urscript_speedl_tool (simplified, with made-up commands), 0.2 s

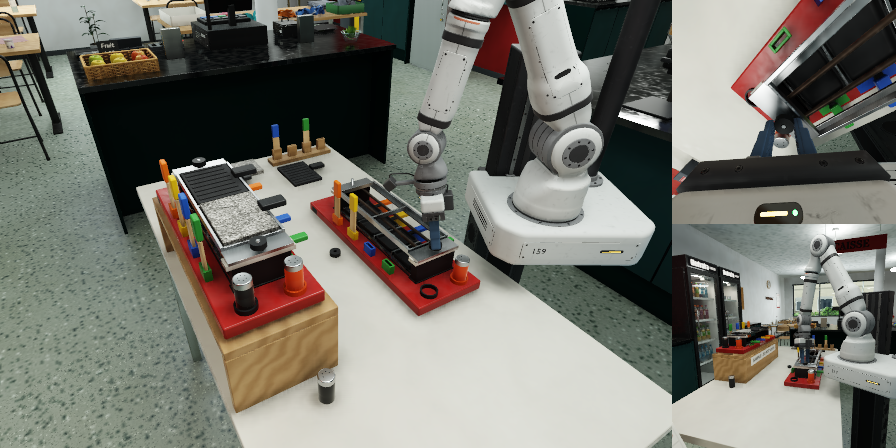R 225 592 815, 17 97 -16, 15 14 98, 27. Base. Camera 719, 0 56 83, 100 0 0

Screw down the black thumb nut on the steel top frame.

speedl(in_tool([0.000, 0.000, 0.000, 0.00, 0.00, 0.00]), a=5)
rq_move(167)
set_base([0.000, 0.000, 0.00])
